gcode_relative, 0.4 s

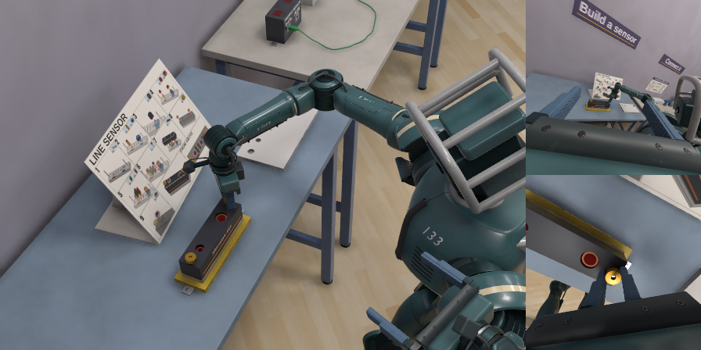R 510 -334 93, -1 -1 -100, 21 -98 0, 26. L 238 267 531, 59 -80 -7, -78 -59 20, 110. Base. Camera 441 828 1388, -1 -69 -72, -100 8 -6

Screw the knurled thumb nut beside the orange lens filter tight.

T1 G91 G1 X-0.1 Y0.0 Z-0.3 A0.4 B-0.7 C-47.3 S0.2
